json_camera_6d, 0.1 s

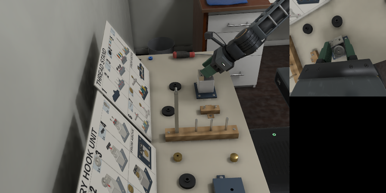R 238 -104 1206, -63 47 63, 28 -62 74, 38. Base. Camera 807, -8 -77 -63
{"arm": {"position": [0.238, -0.104, 1.206], "rotation": [-0.730, -0.633, -0.259, 0.275, -0.619, 0.736], "gripper": 0.038}, "base": [0.000, 0.000, 0.000]}

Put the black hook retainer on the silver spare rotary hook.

{"arm": {"position": [0.238, -0.111, 1.201], "rotation": [-0.730, -0.633, -0.259, 0.275, -0.619, 0.736], "gripper": 0.046}, "base": [0.000, 0.000, 0.000]}
